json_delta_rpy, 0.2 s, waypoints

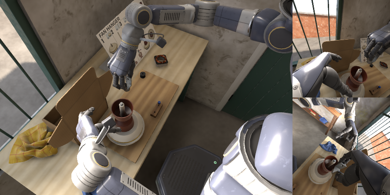R 489 40 334, 0 0 -100, 4 100 0, 27, tips 15 25 124, 24 67 125, 6 67 125, -10 42 56, -22 42 51. L 475 201 315, -3 -67 -74, -100 8 -3, 96, tips 15 12 123, 24 -105 124, 6 -106 126, -10 -40 66, -22 -39 60. Base. Camera 229 390 910, 24 -48 -84, -87 -48 3

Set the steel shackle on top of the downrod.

{"right": {"position": {"x": -9.5, "y": 56.3, "z": -9.6}, "rotation": {"roll": 0.1, "pitch": 0.0, "yaw": 2.4}, "grip": 0.13, "thumb": {"thumb_x": 1.8, "thumb_y": 20.3, "thumb_z": -6.0}, "index": {"index_x": -1.5, "index_y": -10.9, "index_z": -3.0}, "middle": {"middle_x": -0.5, "middle_y": -9.9, "middle_z": -3.9}, "ring": {"ring_x": -0.2, "ring_y": 0.2, "ring_z": -0.2}, "little": {"little_x": 0.4, "little_y": 0.0, "little_z": -0.1}}, "left": {"position": {"x": 23.8, "y": 25.8, "z": -13.1}, "rotation": {"roll": -12.7, "pitch": 2.9, "yaw": 4.2}, "thumb": {"thumb_x": 0.0, "thumb_y": -0.5, "thumb_z": 0.2}, "index": {"index_x": -0.1, "index_y": -0.1, "index_z": 0.5}, "middle": {"middle_x": -0.1, "middle_y": 0.4, "middle_z": 0.1}, "ring": {"ring_x": -0.1, "ring_y": -0.3, "ring_z": -0.6}, "little": {"little_x": 0.2, "little_y": 0.3, "little_z": -0.5}}, "base": {"forward": 0.2, "left": 0.4, "turn_left": 0.0}}
